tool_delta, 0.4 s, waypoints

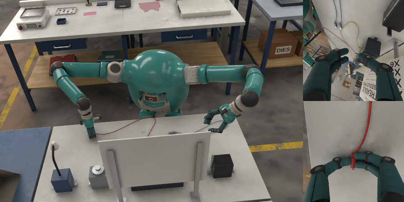R -407 1209 1166, 1 100 -1, 34 -1 -94, 4, tips 0 -12 128, 12 9 130, -12 9 130. L 222 960 959, -63 76 13, 21 32 -92, 24, tips 0 21 145, 12 -20 146, -12 -20 146. Base. Camera 1207, -3 64 77, 100 5 0

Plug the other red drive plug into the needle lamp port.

R499500484501500499496t500515490i500487493m500487493 L500500500500500500501t500500500i500500500m500500500
